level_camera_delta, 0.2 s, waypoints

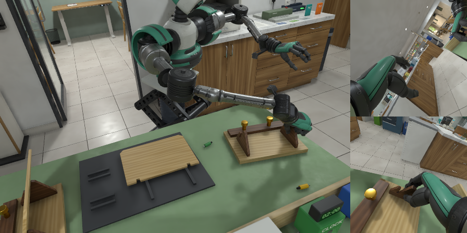R 404 601 751, -2 95 32, 99 -3 14, 4, tips 15 37 124, 25 55 125, 4 56 125, -11 42 56, -22 41 51. L 538 453 1051, 59 61 -53, -13 71 69, 77, tips 15 -1 125, 24 -92 125, 6 -92 125, -10 -40 66, -21 -39 60. Base. Camera 665, -4 55 83, 100 8 0

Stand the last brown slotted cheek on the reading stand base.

R498510500500500500496t505536481i494479489m501484491r501500500l501499501 L501500500500499500501t500500500i500500501m500500500r500500500l500500500 B500500500
